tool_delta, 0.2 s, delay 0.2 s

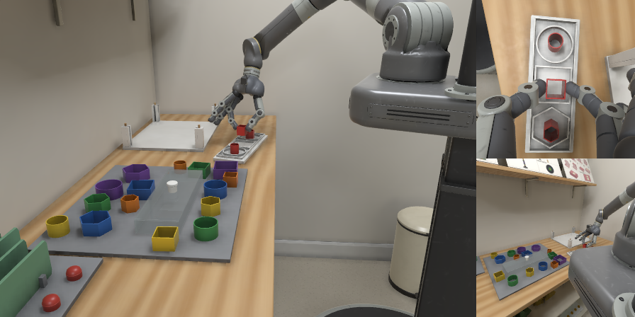R 13 379 1381, -18 91 -38, -95 -5 32, 26, tips 0 -25 176, 30 108 169, 0 24 178, -30 108 169. Camera 472, 0 35 94, 100 1 0

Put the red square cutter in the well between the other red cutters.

R495497514501501500485t500504499i500500500m500494498r500500500
